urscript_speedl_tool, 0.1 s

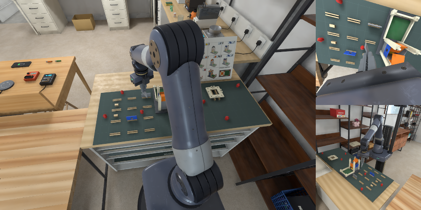R -80 565 530, 0 100 0, 80 0 60, 3. Base. Camera 747, 0 80 60, 100 0 0

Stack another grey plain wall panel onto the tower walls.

speedl(in_tool([-0.045, 0.117, -0.096, 0.01, 0.00, 1.31]), a=5)
rq_move(255)
set_base([0.000, 0.000, 0.00])
